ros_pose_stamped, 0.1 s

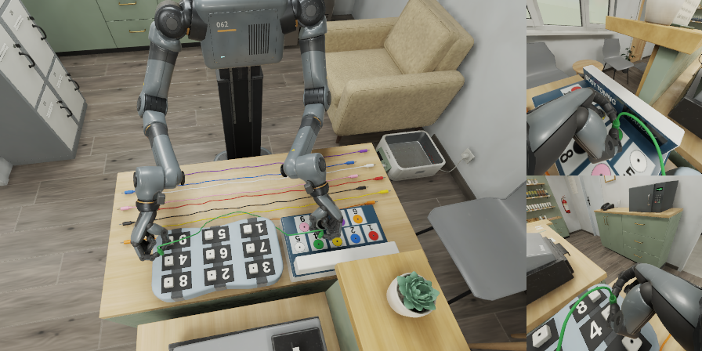R 702 -337 117, 51 41 -75, 52 -85 -11, 1, tips 17 34 108, 25 56 109, 6 45 63, -14 43 57. L 729 143 114, 53 -40 -75, -47 -88 13, 1, tips 17 -33 108, 25 -56 109, 6 -45 63, -14 -43 56. Base. Camera 1006 -110 945, -53 12 -84, 18 98 3
right_pose: {position: {x: 0.7016, y: -0.3368, z: 0.1167}, orientation: {x: -0.907, y: -0.235, z: -0.319, w: 0.146}}
right_gripper: {position: 0.0007}
right_thumb: {thumb_x: 0.0167, thumb_y: 0.0335, thumb_z: 0.1077}
right_index: {index_x: 0.0248, index_y: 0.0564, index_z: 0.1090}
right_middle: {middle_x: 0.0056, middle_y: 0.0451, middle_z: 0.0630}
right_ring: {ring_x: -0.0136, ring_y: 0.0431, ring_z: 0.0565}
left_pose: {position: {x: 0.7292, y: 0.1428, z: 0.1140}, orientation: {x: 0.912, y: -0.203, z: 0.325, w: 0.145}}
left_gripper: {position: 0.0008}
left_thumb: {thumb_x: 0.0167, thumb_y: -0.0333, thumb_z: 0.1076}
left_index: {index_x: 0.0248, index_y: -0.0563, index_z: 0.1090}
left_middle: {middle_x: 0.0056, middle_y: -0.0450, middle_z: 0.0629}
left_ring: {ring_x: -0.0136, ring_y: -0.0433, ring_z: 0.0564}
base: {forward: 0.0000, left: 0.0000, turn_left: 0.000}

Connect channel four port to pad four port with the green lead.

right_pose: {position: {x: 0.7033, y: -0.3353, z: 0.1146}, orientation: {x: -0.906, y: -0.230, z: -0.323, w: 0.146}}
right_gripper: {position: 0.0000}
right_thumb: {thumb_x: 0.0190, thumb_y: 0.0410, thumb_z: 0.1046}
right_index: {index_x: 0.0238, index_y: 0.0475, index_z: 0.1032}
right_middle: {middle_x: 0.0056, middle_y: 0.0451, middle_z: 0.0629}
right_ring: {ring_x: -0.0136, ring_y: 0.0430, ring_z: 0.0566}
left_pose: {position: {x: 0.7320, y: 0.1471, z: 0.1108}, orientation: {x: 0.912, y: -0.203, z: 0.325, w: 0.145}}
left_gripper: {position: 0.0000}
left_thumb: {thumb_x: 0.0189, thumb_y: -0.0408, thumb_z: 0.1044}
left_index: {index_x: 0.0238, index_y: -0.0474, index_z: 0.1032}
left_middle: {middle_x: 0.0056, middle_y: -0.0450, middle_z: 0.0628}
left_ring: {ring_x: -0.0136, ring_y: -0.0433, ring_z: 0.0565}
